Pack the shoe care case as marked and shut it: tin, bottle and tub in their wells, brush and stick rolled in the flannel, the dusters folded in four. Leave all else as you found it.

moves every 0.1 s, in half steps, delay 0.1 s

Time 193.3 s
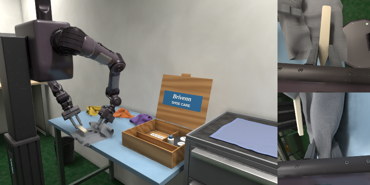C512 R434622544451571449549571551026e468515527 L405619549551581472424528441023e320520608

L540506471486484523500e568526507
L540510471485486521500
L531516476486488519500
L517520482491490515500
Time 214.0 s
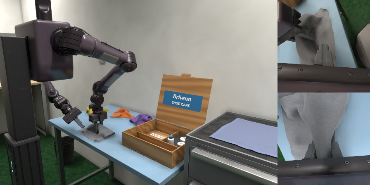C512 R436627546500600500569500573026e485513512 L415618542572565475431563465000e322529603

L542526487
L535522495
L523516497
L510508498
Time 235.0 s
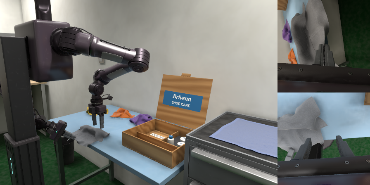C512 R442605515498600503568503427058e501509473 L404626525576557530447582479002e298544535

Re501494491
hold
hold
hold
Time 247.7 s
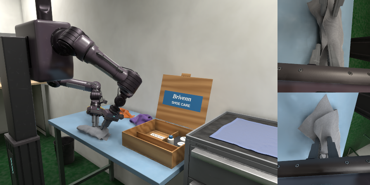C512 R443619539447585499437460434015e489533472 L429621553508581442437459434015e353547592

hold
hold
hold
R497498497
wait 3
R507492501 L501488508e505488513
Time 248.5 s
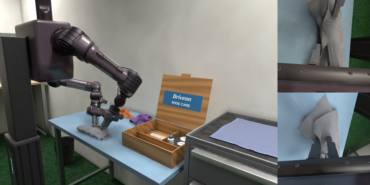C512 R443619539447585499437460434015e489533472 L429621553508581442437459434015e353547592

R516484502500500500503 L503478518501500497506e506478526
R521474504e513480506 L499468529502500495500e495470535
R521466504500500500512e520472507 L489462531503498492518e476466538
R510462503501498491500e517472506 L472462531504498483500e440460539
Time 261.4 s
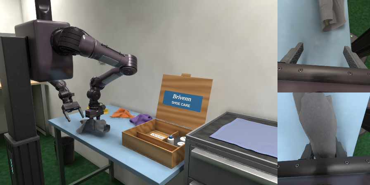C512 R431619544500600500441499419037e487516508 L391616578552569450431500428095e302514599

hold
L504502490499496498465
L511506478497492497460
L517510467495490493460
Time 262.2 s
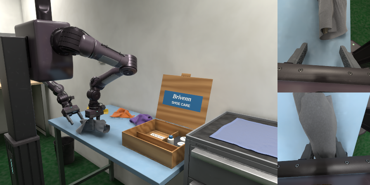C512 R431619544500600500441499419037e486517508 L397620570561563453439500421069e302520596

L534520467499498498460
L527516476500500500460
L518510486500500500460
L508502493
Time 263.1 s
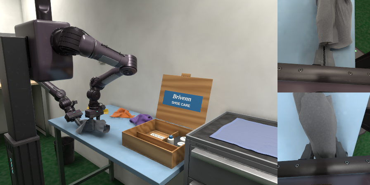C512 R431619544500600500441499419037e486517508 L405625563564561454442500419002e306529593

L503500501500500500522
L503498503
L502498504500500500523
L494496507
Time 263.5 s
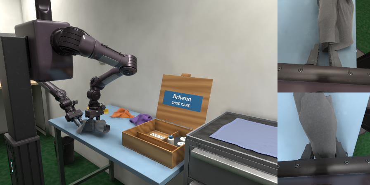C512 R431619544500600500441499419037e486517508 L405625564564561454442500419030e306529593

L484492509502500499510
L477490512
L477490512500500500504
L480490510
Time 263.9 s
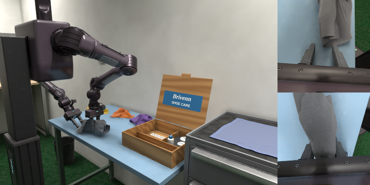C512 R431619544500600500441499419037e486517508 L401623566564561454442501419044e304526593

L487492505
L494496502
hold
hold
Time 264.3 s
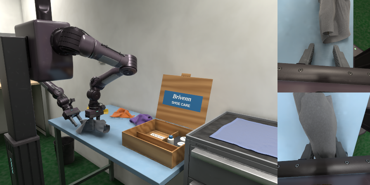C512 R431619544500600500441499419037e486517508 L399622568564561454442500419044e303523594

R499496498503502503500 L496496500501500502504
R499496498504502505500 L492492501501500502511
R501494497505502507500 L488488503
R499492498507504508500 L484484504500502500520
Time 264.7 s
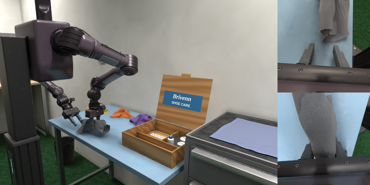C512 R431619544497600502440500420037e488516505 L397621569564562454442500419055e302521595

R499488498508504510500 L481482508501504502500
R501484497508504510500 L480482510503502501508
R501480497508504510500 L482480509503502501500
R502478495508504510500 L481480508501502502509
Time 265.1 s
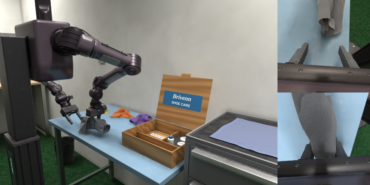C512 R431615544490599508437500422037e493515498 L393617571562563454440500420072e300515596

R504474494508504510500 L480480508501502502500
R505472496507502508500 L481480508501504502506
R506474498504502505500 L483484507
R506478498504502505500 L485486506500502500503
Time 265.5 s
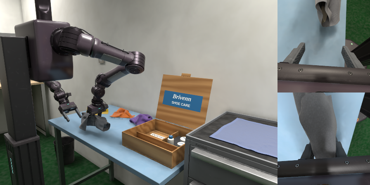C512 R432610544485598513436500424037e497512492 L389613573560564453439500421087e298510597

R503484497 L488488503
R502488495501502502500 L493492503503500501500
L496496500
L497498499500500500500
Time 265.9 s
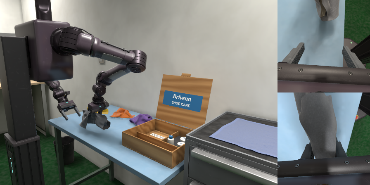C512 R433607543483597515435500424037e498511489 L387611574560565453438500421090e297507598

hold
hold
hold
hold
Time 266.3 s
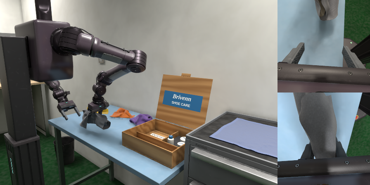C512 R433607544483597514435500424037e498511489 L387611575560564453438500421090e297507598

hold
hold
R506488493
R511476491
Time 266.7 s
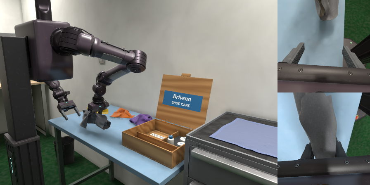C512 R433607543483597514435500424037e498510489 L387611575560564453438500421090e297507598

R518464486e514472481
R523456482e519464473
R530452479e519464462
R535452475501502502500e515464453
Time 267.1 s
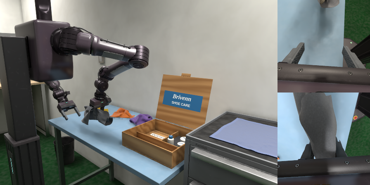C512 R438598540483597515435500424037e501504482 L387611575560564453438500421090e297507598

R542464470
R548478465
R552488464500502500500
R554492463
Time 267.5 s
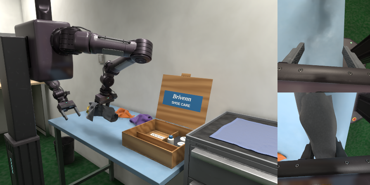C512 R449592533483597515433500425037e504498468 L387611574560564453438500421090e297507598

R553494461
R554496463
R552496464500502500500
R554496463
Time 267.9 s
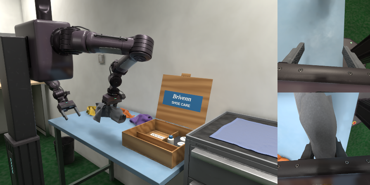C512 R461591525483597516433500426037e503495453 L387611574560564453438500421090e297507598

R554496463
R554496463
R553498461500502500500
R551498462
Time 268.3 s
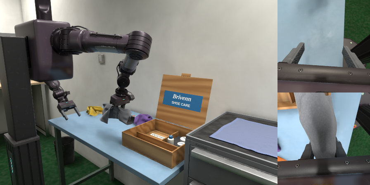C512 R473591517483597516432500426037e499493440 L387611574560564453438500421090e297507598

R551498462
R551498462 L499498498
R552498464500502500500
R551498462
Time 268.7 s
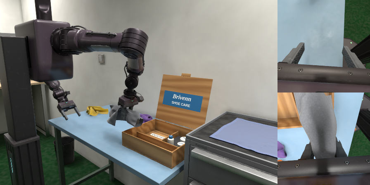C512 R484590510483597516432500427037e496492433 L387611574560564453438500421090e297507598

R551498462
R551498460498502501500
R548500459494500502500
R549504461495500504500
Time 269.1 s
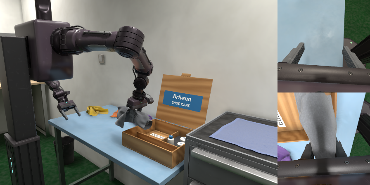C512 R497590501482597514431498427037e492491426 L387611574560565453438500421090e297507598

R549506461494500507500
R548506459493500505500
R543504461495500504500
R534504467497500503490
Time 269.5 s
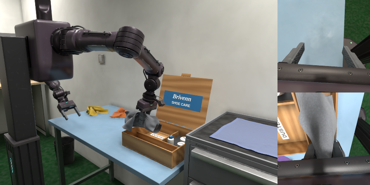C512 R507592493478597511432493427027e492491426 L388611574560565453438500421090e297507598

R525504477496500502490
R517502484496500502490
R508500493
hold
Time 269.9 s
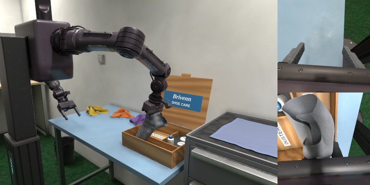C512 R512593488476597509432490428026e493491428 L387611574560565453438500421090e297507598

hold
Re503494503
R499498498
R499498498
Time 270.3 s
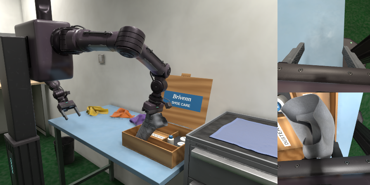C512 R512593489476597509432490428026e493491428 L387611574560565453438500421090e297507598

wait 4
R497498499
hold
hold
R498500501
R498504501501500502500
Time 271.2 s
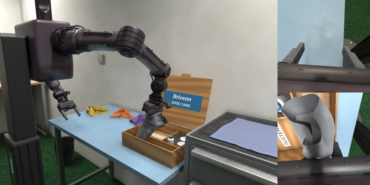C512 R512593488476597508432490428026e493491428 L387611574560565453438500421090e297507598

R499508498
R501510497501500502500
R501510497501502502500
R501510497
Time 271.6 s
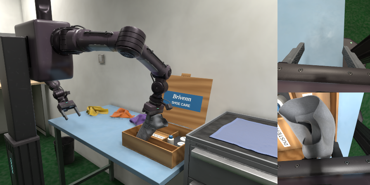C512 R512595488475596509432489428026e494491429 L387611574560565453438500421090e297507598

R499510498499500503500
R499510498
R501510497501500502500
R501510497501500502500
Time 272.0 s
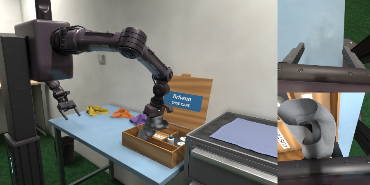C512 R513597488473596509432487428026e494492431 L387611574560565453438500421090e297507598

R501510497501500502500
R501510497499502503500
R501508497
R501508497500500500500
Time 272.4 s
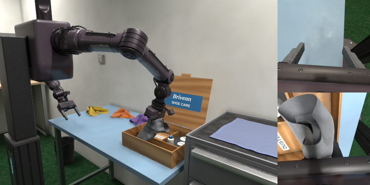C512 R514600488470595510431486429026e495493432 L387611574560565453438500421090e297507598

R499510498
R499510498501500502500
R501510497
R501510497498500501500
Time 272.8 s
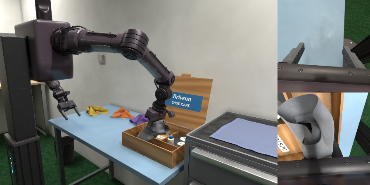C512 R514602488469595510432485428026e496493434 L387611574560565453438500421090e297507598

R501510497
R501510497500500500500
R499510498501500502500
R501510497
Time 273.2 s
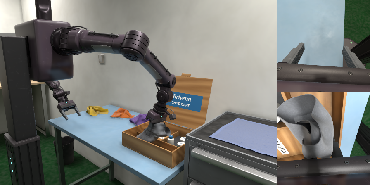C512 R515604487468594510432484428026e497494436 L387611574560565453438500421090e297507598

R501508497
R501508497500500500500
R501508497
R501508497499500503500
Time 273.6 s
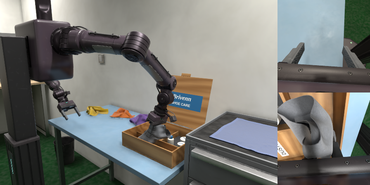C512 R515607487467594510432484429026e497495437 L387611574560565453438500421090e297507598

R499508498
hold
hold
hold
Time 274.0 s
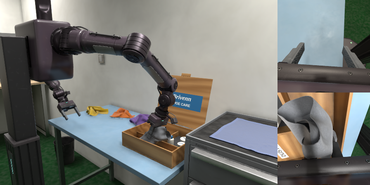C512 R516608487466594510432483429026e498496438 L388611574560565453438500421090e297507598

hold
R498500496
R500504496497500499500e504498509
R502508495e505498513
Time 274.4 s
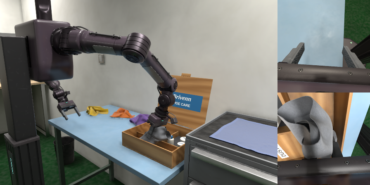C512 R516608487466594510432483429026e498496438 L387611574560565453438500421090e297507598

R502508495495498498500
R502508495
R502510495495498498500
R502510495
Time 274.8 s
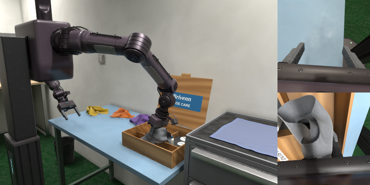C512 R517611486467594507432481429026e499496441 L387611574560565453438500421090e297507598

R500510496497500499500
R500510496497500497500
R502510495495498498500
R502510495495498498500
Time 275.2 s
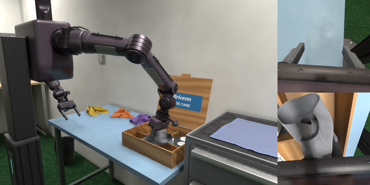C512 R517613485467594504432480429026e500497443 L387611574560565453438500421090e297507598

R500510496495500498500
R500510496495500498500
R502510495495498498500
R502508495496498495500
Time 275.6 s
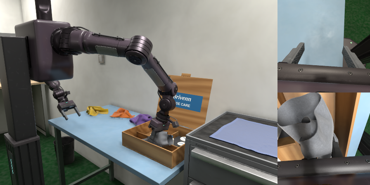C512 R518615484468595501433478429026e500498445 L387611574560565453438500421090e297507598

R500510496496498495500
R500510496495500498500
R501510497495500498500
R501508497
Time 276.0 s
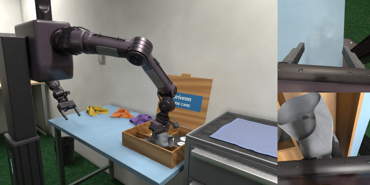C512 R519618483469595497433476430026e501499448 L387611574560565453438500421090e297507598

hold
hold
R499500498497500499500
hold
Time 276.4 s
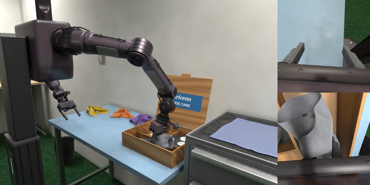C512 R519618483470595497433476430026e501500448 L387611574560565453438500421090e297507598

hold
hold
R499502498498498496500
R499504498
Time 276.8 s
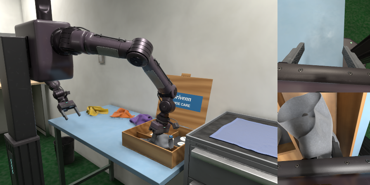C512 R519619483470595496433475430026e501500449 L387611574560565453438500421090e297507598

R498506496496498495500
R498510496493498494500
R499512498491498493500
R499512498491496493500
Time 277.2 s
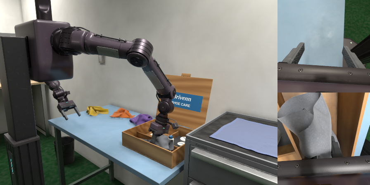C512 R519621483473596491433475430026e501501451 L387611574560565453438500421090e297507598

R500512496493496492500
R499498498503500501500
hold
hold
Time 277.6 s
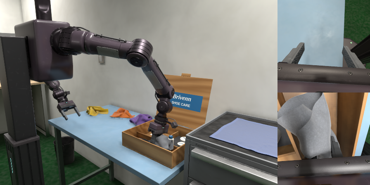C512 R519621483474596490434474430026e501501451 L387611574560564453438500421090e297507598

hold
hold
hold
hold
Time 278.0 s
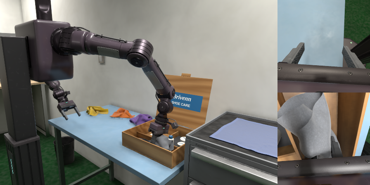C512 R519621483474596490434475429026e501501451 L387611574560565453438500421090e297507598

R499500498499500498500
R499502498
R497506499497500497500
R497508497494500496500
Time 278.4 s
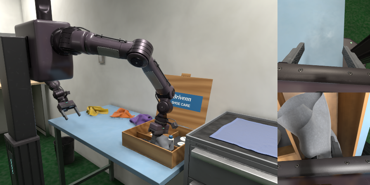C512 R519621483475596489433475430026e501501451 L387611574560565453438500421090e297507598

R497512497495498498500
R499500498501500502500
R499498498503500501500
hold
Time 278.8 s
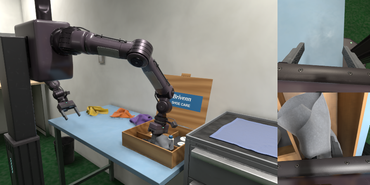C512 R519621483475596488433474430026e502501451 L387611574560564453438500421090e297507598

hold
hold
hold
R498500496500500500526
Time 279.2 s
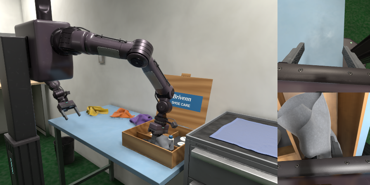C512 R519621483476596488433474430026e502501451 L387611574560565453438500421090e297507598

hold
hold
hold
hold
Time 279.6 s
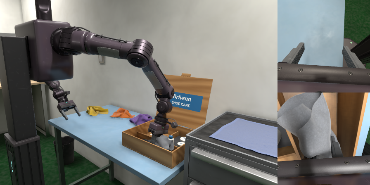C512 R519621482476596488433474430034e502501451 L387611574560565453438500421090e297507598

hold
R498498501
hold
hold
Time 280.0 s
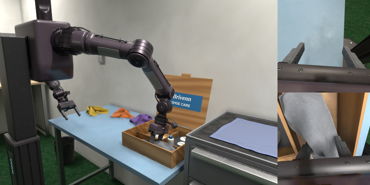C512 R519621482476596488433474430052e502501451 L387611574560565453438500421090e297507598

hold
R503488501
R506474504500500500503
R509462505
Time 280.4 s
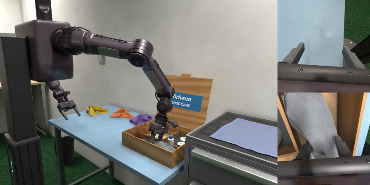C512 R520619483476596488433474430052e502501451 L387611574560565453438500421090e297507598

R509454505499500498505
R510446504498500496500
R509442501500498494509
R507440497498498490500
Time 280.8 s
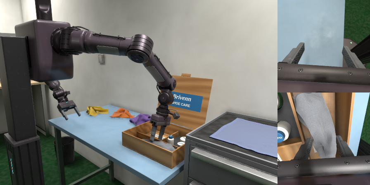C512 R523607484479597487433476430061e501495446 L387611574560565453438500421090e297507598

R507440495497498486504
R509440494496496484500
R510440494496496484503
R509446494497498486500
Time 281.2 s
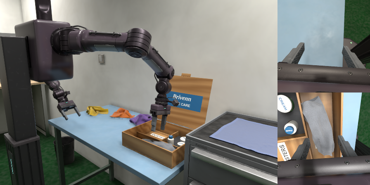C512 R525594483490598484432482429068e499490439 L387611574560565453438500421090e297507598

R507454495497498488500
R504466494498498490500
R502476495500500494500
R499488498498500496500
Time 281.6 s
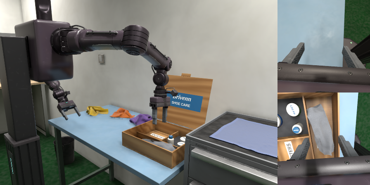C512 R526586482498599483432486428068e497489434 L387611574560565453438500421090e297507598

hold
hold
R499498498
R496498502
